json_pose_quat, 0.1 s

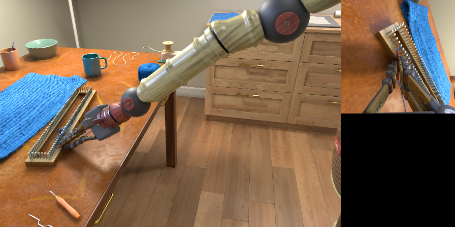R 977 94 26, 82 6 -58, 55 -37 75, 4. Camera 482 753 567, 21 -84 -50, -97 -24 -2
{"arm": {"position": [0.977, 0.094, 0.026], "rotation": [0.237, 0.728, 0.507, 0.395], "gripper": 0.004}}

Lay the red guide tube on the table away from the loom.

{"arm": {"position": [0.977, 0.093, 0.027], "gripper": 0.000}}
